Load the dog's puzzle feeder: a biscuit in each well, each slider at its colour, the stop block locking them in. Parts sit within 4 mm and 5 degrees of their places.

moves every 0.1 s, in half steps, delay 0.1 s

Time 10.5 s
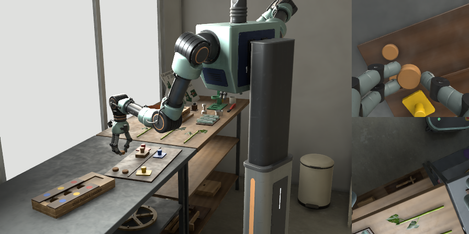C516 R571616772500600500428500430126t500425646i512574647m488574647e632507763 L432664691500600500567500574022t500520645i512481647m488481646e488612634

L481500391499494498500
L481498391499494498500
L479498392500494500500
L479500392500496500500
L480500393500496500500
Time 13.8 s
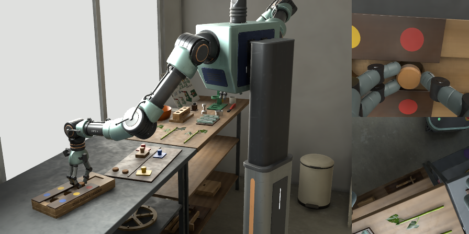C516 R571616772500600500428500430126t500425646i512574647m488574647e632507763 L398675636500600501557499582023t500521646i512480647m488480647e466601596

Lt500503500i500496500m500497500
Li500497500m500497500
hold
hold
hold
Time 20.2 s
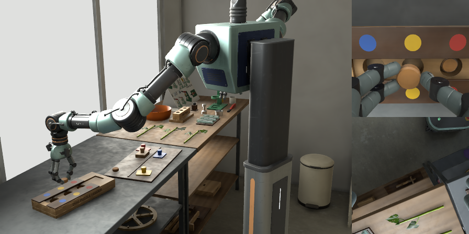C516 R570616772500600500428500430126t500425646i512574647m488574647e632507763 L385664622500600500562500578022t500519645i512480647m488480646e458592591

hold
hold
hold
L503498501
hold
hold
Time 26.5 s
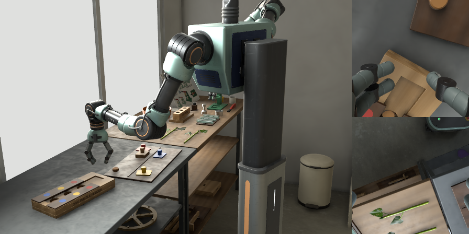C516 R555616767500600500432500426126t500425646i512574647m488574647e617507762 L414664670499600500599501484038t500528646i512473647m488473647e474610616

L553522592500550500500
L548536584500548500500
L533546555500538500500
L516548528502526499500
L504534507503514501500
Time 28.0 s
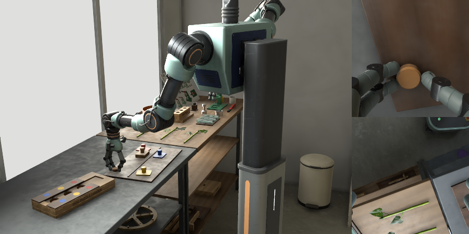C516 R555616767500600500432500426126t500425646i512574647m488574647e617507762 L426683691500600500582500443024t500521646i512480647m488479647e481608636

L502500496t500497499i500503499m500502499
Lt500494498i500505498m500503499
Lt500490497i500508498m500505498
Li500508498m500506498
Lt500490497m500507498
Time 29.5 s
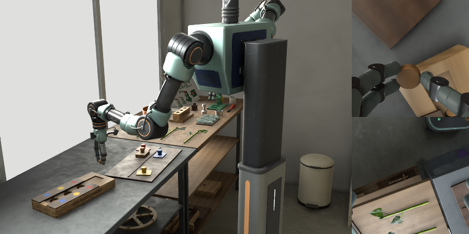C516 R555616767500600500432500426126t500425646i512574647m488574647e617507762 L413664667500600500536500407022t500520646i512481647m488480647e475611618

L450498401500558500500
L451500400500558500500
L451500403500558500500
L452500405500558500500
L451502403500558500500
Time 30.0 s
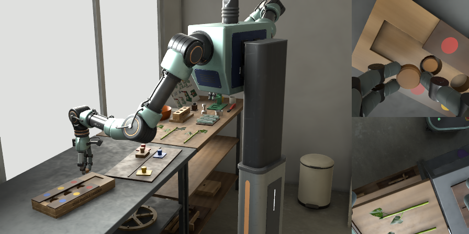C516 R555616767500600500432500426126t500425646i512574647m488574647e617507762 L399664639500600500478500402022t500520646i512481647m488480647e464604594

L453506406500556500500
L463514422500548500500
L470522440499536503500
L484522465499522503500
hold
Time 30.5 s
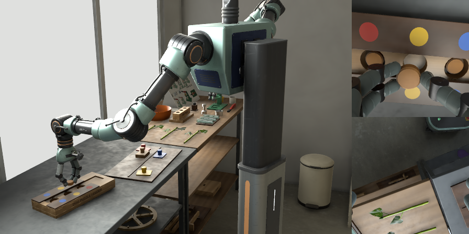C516 R555616767500600500432500426126t500425646i512574647m488574647e617507762 L389668621500600500444500417022t500520646i512481647m488480647e459599585

L501500497
hold
hold
L500512500
L498528501502500499500
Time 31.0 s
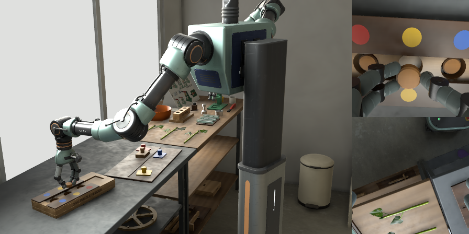C516 R555616767500600500432500426126t500425646i512574647m488574647e617507762 L389670621500600500443499418022t500520646i512481647m488480647e460599585

L500530500
L502526499t500493498i500506498m500505499
L502514499t500498499i500502499m500502499
Lt500501500i500499500m500499500
Lt500502500i500498500m500498500
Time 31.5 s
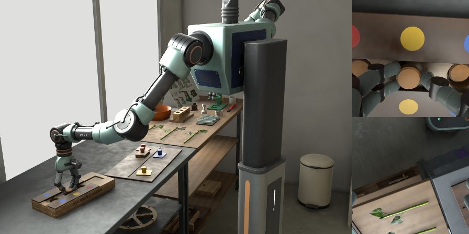C516 R555616767500600500432500426126t500425646i512574647m488574647e617507762 L389675621500600500443500418024t500521646i512480647m488480647e460600588

Lt500503500i500497500m500497500
Lt500504500i500496500m500496500
hold
Lm500499500
hold
hold
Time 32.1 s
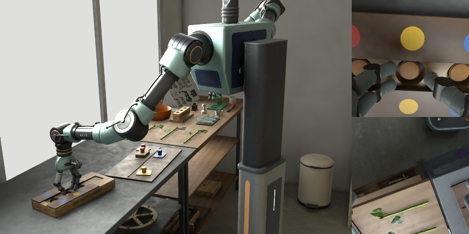C516 R555616767500600500432500426126t500425646i512574647m488574647e617507762 L389675621500600500443500418033t500525646i512475647m488476647e460600588

L504474499t500496499i500503499m500502499
L508452502500496500500t500493498i500506498m500505499
L524448511500478500500t500497499i500503499m500502499
L543458522500458500500t500501500i500500501m500501500
L556472530500446500500i500499501
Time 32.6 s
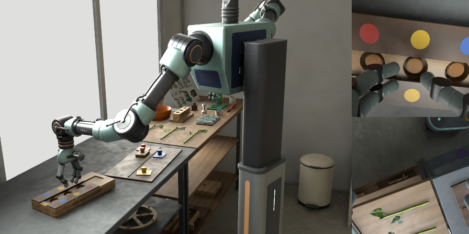C516 R555616767500600500432500426126t500425646i512574647m488574647e617507762 L393666624500600500456500410025t500521645i512479646m488479646e462600582

L560482533500442500500
L560492533499442498500
L564496535501442497500
L564498535502440499500
L560498533500442500500
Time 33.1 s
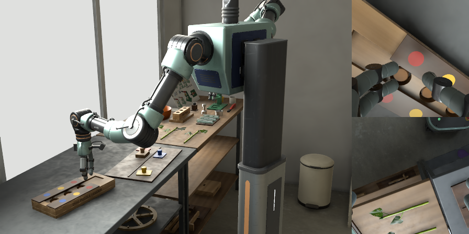C516 R555616767500600500432500426126t500425646i512574647m488574647e617507762 L409664633500600500508500400027t500523645i512478647m488478646e470605581

L556498530500450500500
L548498526500460500500
L530498516500476500500
hold
hold
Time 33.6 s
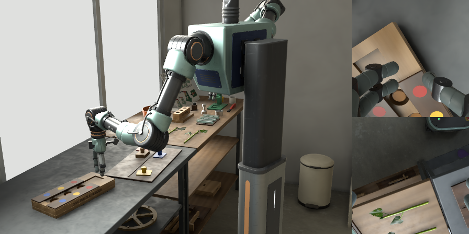C516 R555616767500600500432500426126t500425646i512574647m488574647e617507762 L419664639500600499537500407027t500523645i512478647m488478646e477609584

hold
L501498497
hold
B500499494
B499496483
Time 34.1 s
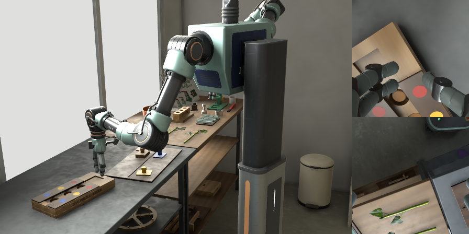C516 R556616767500600500432500427126t500425646i512574647m488574647e618507762 L419664639500600500536500407027t500523645i512478647m488478646e476609584

B498493470
B497491458
B497489447
B496486438
B496485432
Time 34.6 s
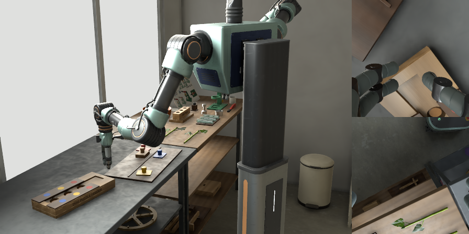C516 R582616769500600500421500439126t500425646i512574647m488574647e642507754 L426664665500600500520500402027t500523645i512478647m488478646e473609601

B495484426
B495483422
B495483422
B495483423
B495483424
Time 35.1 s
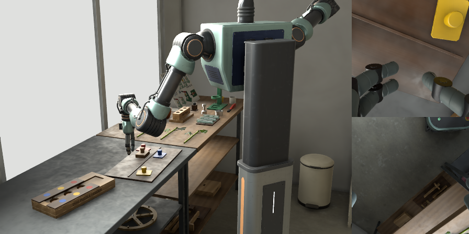C516 R622616763500600500408500461126t500425646i512574647m488574647e672507736 L445664703500600500495500400027t500523645i512478647m488478646e474609625

B495485431
B496486436
B497488446
B497491457
B498493468
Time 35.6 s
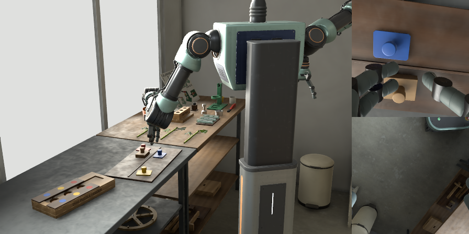C516 R659616748500600500401500485126t500425646i512574647m488574647e703507706 L472663733499600500470499404027t500523645i512478647m488478646e482609654

B499496480
hold
hold
hold
hold
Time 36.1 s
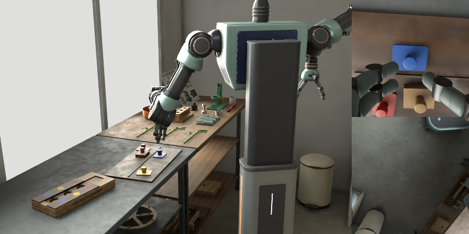C516 R663616745500600500401500488126t500425646i512574647m488574647e706507701 L476664737499600500467500406027t500523645i512478647m488478646e483609657

hold
hold
L499514498
L496530498
L496536498
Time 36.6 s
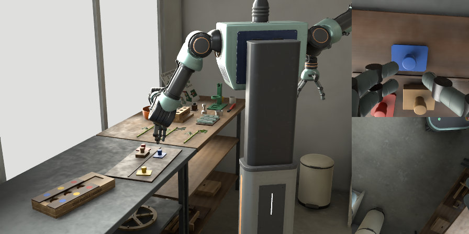C516 R663616745500600500401500488126t500425646i512574647m488574647e706507701 L475667736499600500467500406027t500523645i512478647m488478646e484609657

L497532499
L499518498
hold
hold
hold
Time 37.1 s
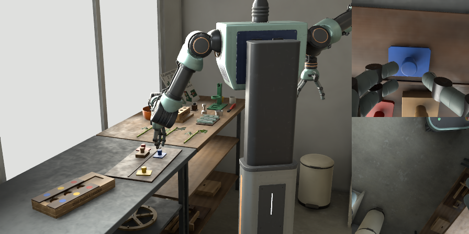C516 R663616745500600500401500488126t500425646i512574647m488574647e706507701 L475671736500600500467500406027t500523645i512478647m488478646e486610657

L501516497
L499532498t500497501i500505500m500503501
L499536498t500496501i500506500m500504501
L499530498t500495500i500506500m500505500
L501516497502500499500t500494500i500506500m500506500
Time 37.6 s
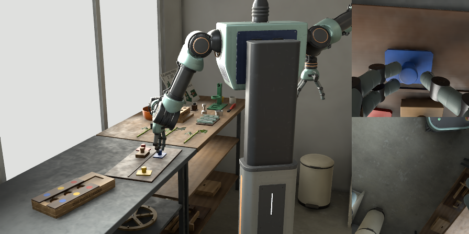C516 R663616745500600500401500488126t500425646i512574647m488574647e706507701 L475678736500600500467500406020t500519646i512483647m488482647e488611658

Lt500494500i500506500m500506500
Lt500499500i500501500m500502500
Lt500493497i500505498m500505498
Lt500487494i500510495m500509495
Lt500483492i500514494m500513494
L499494498m500512495
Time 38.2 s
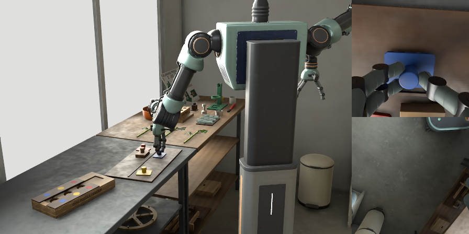C516 R663616745500600500401500488126t500425646i512574647m488574647e706507701 L475679736500600500467500406014t500516645i512486647m488485646e488611658

L499472498500502500500m500512496
L496448498500510500500
L490438499500530500500
L482442498502552499500
L470450498502562499500
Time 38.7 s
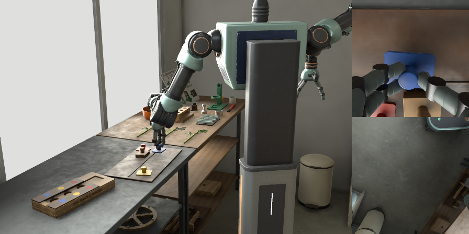C516 R663616745500600500401500488126t500425646i512574647m488574647e706507701 L473669736500600500453500412013t500516645i512486647m488485646e482608657

L461460499502562499500
L452468500502564499500
L447478499502562499500
L446486497502556499500
L448492498503548501500
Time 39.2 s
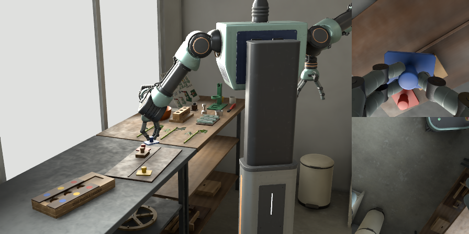C516 R663616745500600500401500488126t500425646i512574647m488574647e706507701 L462661736502600501412502452013t500516645i512486647m488485646e471600657

L470496498501528502500
L490498499
hold
hold
hold
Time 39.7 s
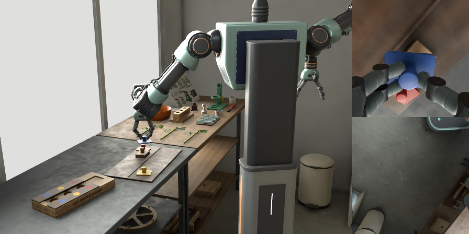C516 R663616745500600500401500488126t500425646i512574647m488574647e706507701 L456660737501600501406502467013t500516645i512486647m488485646e469599657

L501498497
hold
L502498496
hold
hold
hold
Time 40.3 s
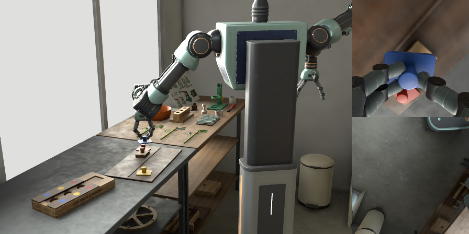C516 R663616745500600500401500488126t500425646i512574647m488574647e706507701 L456660736501600502406502467013t500516645i512486647m488485646e469599657

B500501503
B501502512
B503504525
B505506539
B506509550
B507511561
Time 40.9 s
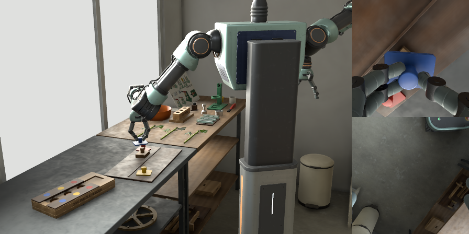C516 R655616751500600500402500482126t500425646i512574647m488574647e700507710 L449660729501600502408501461013t500516645i512486647m488485646e467599650

Lt500485494m500513495 B507512568
B507512574
L499498496 B508513577
B508513576
B508513574
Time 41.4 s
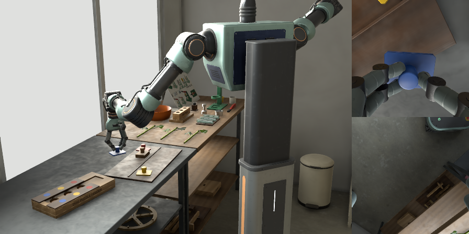C516 R613616770500600500411500455126t500425646i512574647m488574647e666507746 L423660691501600502423502437013t500516645i512486647m488485646e462599617

B507512570
B507510562
B506509553
B504507542
B503505531
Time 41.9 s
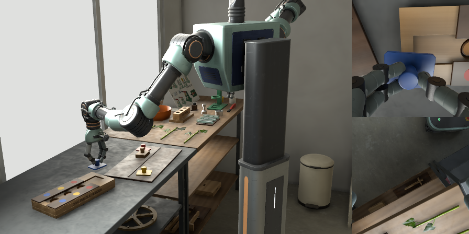C516 R577616776501600500424500435126t500425646i512574647m488574647e635507764 L409660655500600502439502420013t500516645i512486647m488485646e464599593

B502502517
hold
hold
hold
hold
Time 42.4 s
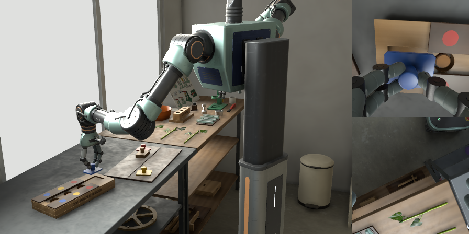C516 R570616776500600500427500432126t500425646i512574647m488574647e631507766 L408660648500600502443502418013t500516645i512486647m488485646e465599591

hold
hold
L500514500509498503500
L501530502518498505500
L503536498520498506500
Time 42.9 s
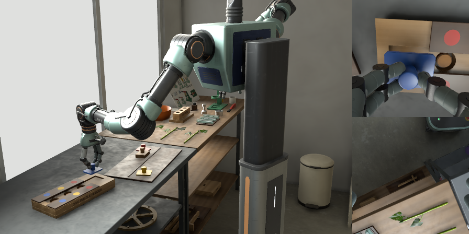C516 R570616776500600500427500432126t500425646i512574647m488574647e631507766 L408661648499600504443503418013t500516645i512486647m488485646e466599590

L503532498518498505500
L502520499512498504500
L500506500504500502500
hold
L502498499500500500500
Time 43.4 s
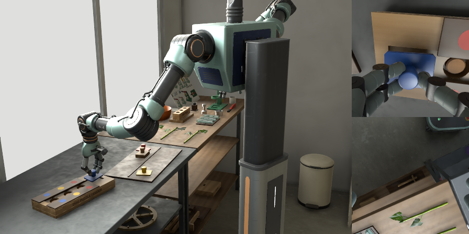C516 R570616776500600500427500432126t500425646i512574647m488574647e631507766 L408668648496599516444511418013t500516645i512486647m488485646e468598585

hold
hold
L503502498
L502508499
L502510499500502500500
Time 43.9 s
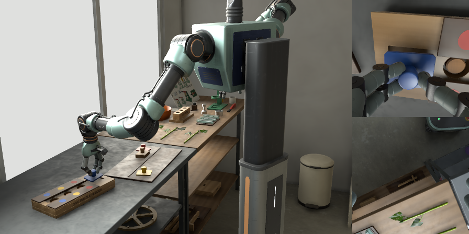C516 R570616776500600500427500432126t500425646i512574647m488574647e631507766 L409669648496599516444511418013t500516645i512486647m488485646e469598585

L503508501
L505504497
L503502493
L501502494497500499500
L501504497492500498500
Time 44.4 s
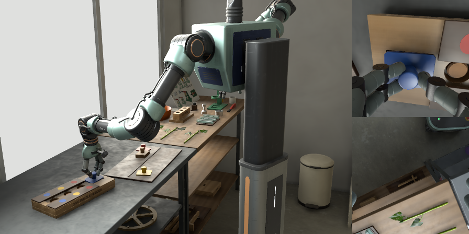C516 R570616776500600500427500432126t500425646i512574647m488574647e631507766 L409671648496599516443511418013t500516645i512486647m488485646e469599586

L498504501487500494500
L498504504484500494500
L498506504485500495500
L499506503488500496500
L501504502
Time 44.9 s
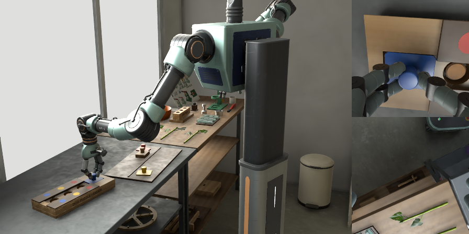C516 R570616776500600500427500432126t500425646i512574647m488574647e631507766 L408673649500600505444504417013t500516645i512486647m488485646e469603596

hold
hold
L499500496
L496498493
L489498483
